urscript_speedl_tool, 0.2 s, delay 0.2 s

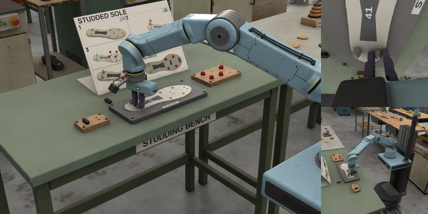R -99 690 1396, 0 100 0, 81 0 -59, 15. Base. Camera 1608, -1 45 89, 100 3 0

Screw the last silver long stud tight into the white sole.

speedl(in_tool([0.009, 0.001, 0.000, -0.01, 0.00, 1.11]), a=5)
rq_move(255)
set_base([0.000, 0.000, 0.00])
